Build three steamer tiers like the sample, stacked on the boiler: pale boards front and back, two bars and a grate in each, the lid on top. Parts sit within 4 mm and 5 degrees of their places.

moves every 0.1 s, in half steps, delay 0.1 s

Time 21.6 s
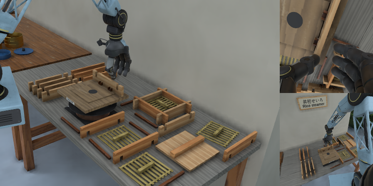C528 R481659602505600508548490587025t500474676i530523678m500523678r470523678e425508535

R592500439500448500500
R597500435500446500500
R603504430500442500500
R610514424502438501500
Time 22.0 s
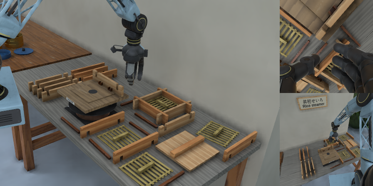C528 R500659589501600509512491599025t500474676i530523678m500523678r470523678e438513523

R612530423502438501500
R612556423500438500500
R606580427500440500500
R604596428500440500500
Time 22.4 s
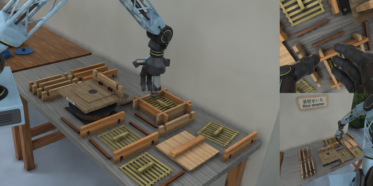C528 R520665575496600509473490596025t500474676i530523678m500523678r470523678e455525509

R601598430501442498500
R577578444501456498500
R546550465501472498500
R520520486
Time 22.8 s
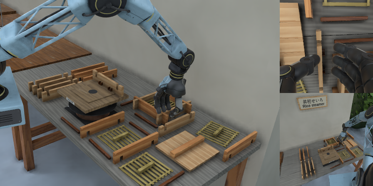C528 R541685561491599507437489577025t500474676i530523678m500523678r470523678e472546499

R505506498499496497500
hold
hold
R518516515501500498500
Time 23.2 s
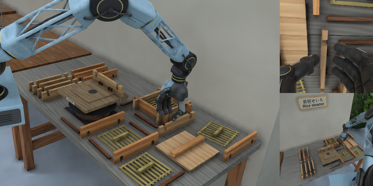C528 R543686560492599507434490575025t500474676i530523678m500523678r470523678e474549498

R535532527
R539548533
R531548526
R516540514
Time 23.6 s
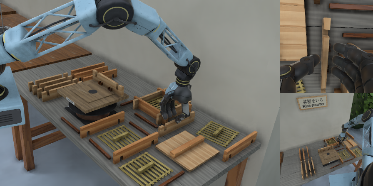C528 R549693565492599507434490575025t500474676i530523678m500523678r470523678e478556502

R507530505
hold
hold
hold
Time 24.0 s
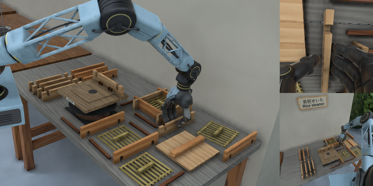C528 R550698566492599507434490575025t500474676i530523678m500523678r470523678e481562504

R498500499
hold
R500500500
Rt500503501i500496500m500496500r500496500
Rt500504501i500494500m500494500r500494500
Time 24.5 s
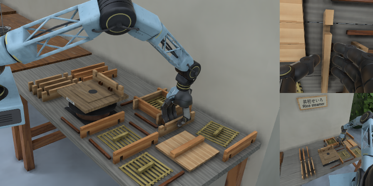C528 R550698566493599507434490575025t500474676i530523678m500523678r470523678e481561504

Rt500505500
Rt500506500i500494500m500494500r500494500
Rt500506500i500494500m500494500r500494500
Rt500506500i500494500m500494500r500494500
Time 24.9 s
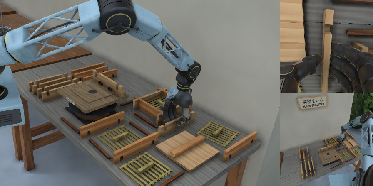C528 R550698566493599507434490575015t500479676i530517678m500517678r470517678e481561504

Rt500501500i500497500m500497500r500494500
Rt500506497i500497498m500497498r500497498
Rt500511495i500495497m500495497r500495497
Rt500516493i500493497m500493497r500494497
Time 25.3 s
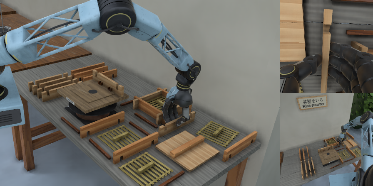C528 R550698566493599507434490575010t500480677i530514678m500514678r470514679e481561504

R500492500
R498480499r500493497
R480452495500508500500
R453422488500518500500
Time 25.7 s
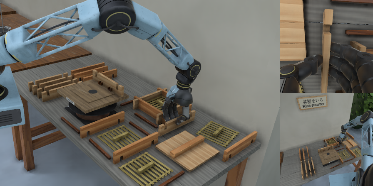C528 R550696566493599507434490575009t500482676i530514678m500514678r470514678e480560504

R419398482501528498500e438394455
R393394479500538500500e430396422
R378400478499544502500e428408404
R373410483501546503500e428424404
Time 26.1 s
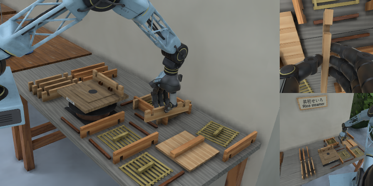C528 R532676562496600508453491588009t500482676i530514678m500514678r470514678e469541496

R367428491501548503500e428434422
R367458498501550503500e427432466
R366482508501550503500e424426511
R365496516501550504500e424426541
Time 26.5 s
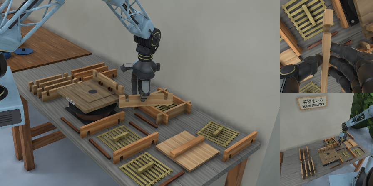C528 R506664561500600510485490598009t500482676i530514678m500514678r470514678e453525482

R367498521501550504500e423432556
R369500528499550502500e422438566
R373500536499550502500e422446572
R382498541499546502500e428454572
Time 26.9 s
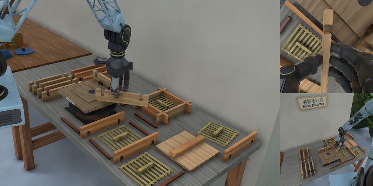C528 R479664565503599509521490597009t500482676i530514678m500514678r470514678e437510493

R392498542501542503500
R402500544501540503500
R407500548499538502500e462484546
R412498550499536502500e478492532
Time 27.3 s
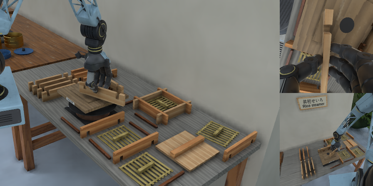C528 R457664574506599509549489586009t500482676i530514678m500514678r470514678e422502508

R416500551499534502500e491498526
R419500554500534500500e496502528
R430500549500530500500e501504526
R451500536501520503500
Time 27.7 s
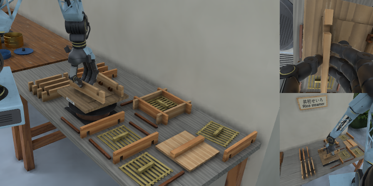C528 R442664584508599507567490574009t500482676i530514678m500514678r470514678e419501515

R474500519501510503500
R491500507
hold
hold
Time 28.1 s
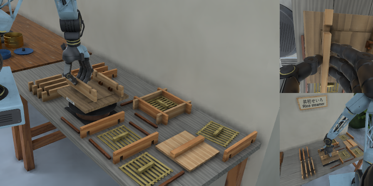C528 R435664589508599506574490567009t500482676i530514678m500514678r470514678e418501518

hold
R493504495
R487510489
R481516483
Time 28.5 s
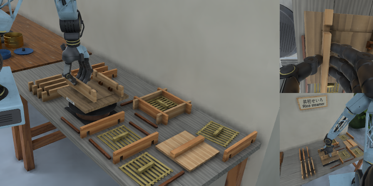C528 R435664589508599506574490567009t500482676i530514678m500514678r470514678e418501518

R481518483
R487516489
R494514494499502502500
R499512497
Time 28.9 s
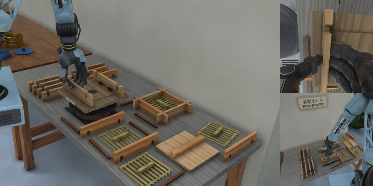C528 R432668585508599507574490567009t500482676i530514678m500514678r470514678e417501520

R501508498
R500504500
hold
hold
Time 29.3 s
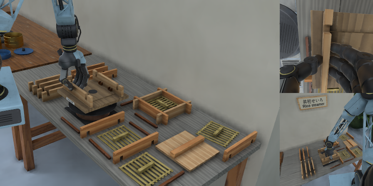C528 R432670585507600506574491566009t500482676i530514678m500514678r470514678e419502521

hold
Rt500509497i500498500m500497499r500499500
Rt500492504i500522506m500516505r500519507
Rt500459509i500571502m500541507r500564504
Rt500434503i500598484m500556504r500590490
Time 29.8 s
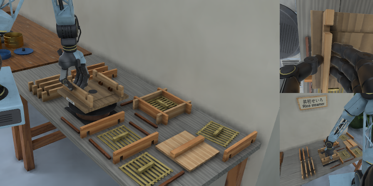C528 R432670585507600506574491566018t500480677i530524682m500521681r470523682e419502521

Rt500439499i500578480m500560496r500580480
Rt500459493m500541493r500548479
Rt500478494i500516489m500523494
Rt500487495i500512490r500515489
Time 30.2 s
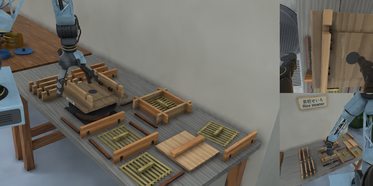C528 R432669585507600506574491566138t500420681i530612667m500582681r470608669e419502521

Ri500510491
Rm500501499r500509493
Rt500498499
R504494495t500503499m500497499
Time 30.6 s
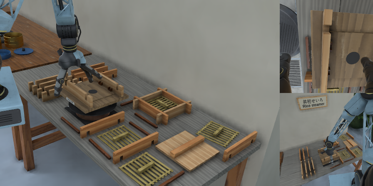C528 R432670585507600506574491566152t500408676i530623658m500590679r470623658e419502521

R507482486t500507500i500501500m500494500
R517464470t500509500m500491500
R528444451501502498500t500510500m500490500e431464444
R537434437t500510500m500489500e399458445
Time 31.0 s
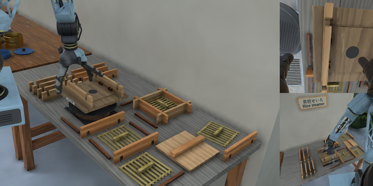C528 R434665581507600506574490566143t500415676i530626656m500582679r470625657e416500517

R540434429t500508499m500489499e386462457
R544442422500502500500t500507499m500489499e391470472
R549450415t500506500m500490500e401478486
R553488404500504500500t500506500m500490500
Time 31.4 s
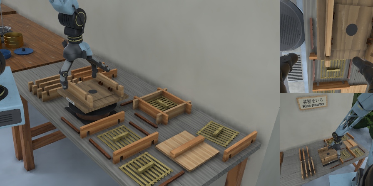C528 R442652566508599507575489565119t500425676i530625657m500568678r470625657e394492507

R561534394498504499500t500507500m500489501
R567576384498504499500t500508500m500488500
R567596382498504499500t500509500m500488500
R558604389t500509500m500489499
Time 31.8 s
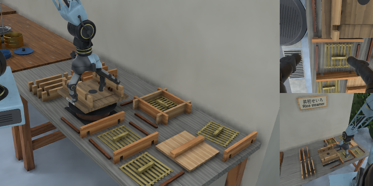C528 R455660544508599507577489563099t500433676i530625657m500555678r470625657e397493503

R554606402499502497500t500509499m500489493
R534598434497502497500t500509499m500489488
R516588466t500509500m500489485
R507580487t500510500m500490488
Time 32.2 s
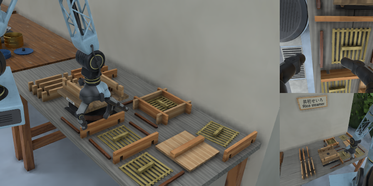C528 R463678528508599507578489562077t500441676i530625657m500542672r470625657e423502498

R504576495t500510497m500490493
R503574499t500511492m500490497
R499560502t500511487m500490499
R499540504t500511485m500490500
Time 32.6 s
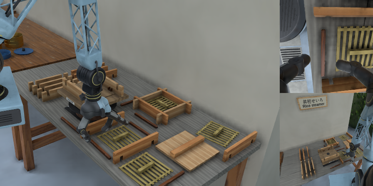C528 R465694526508599507578489562053t500453673i530625657m500529660r470625657e439512511

R497518501t500510489m500495500
R499506502t500509494m500496500
Rt500507498
Rt500506500m500498500
